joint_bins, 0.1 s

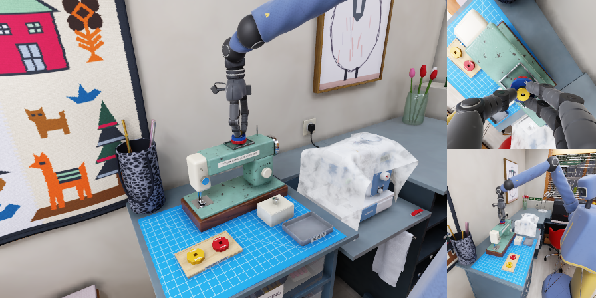R joints 150 -8 -147 89 -21 60 -125, 773 116 1123, -1 0 -100, 75 -66 -1, 14, tips 0 -20 176, 15 17 178, -15 17 177. Torso joints 538. Camera -26 539 1447, 84 -38 -40, -44 -90 -7

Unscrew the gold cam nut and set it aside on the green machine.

128 129 128 128 129 128 124 21 128 124 129 128 131 129 128 130 129 128
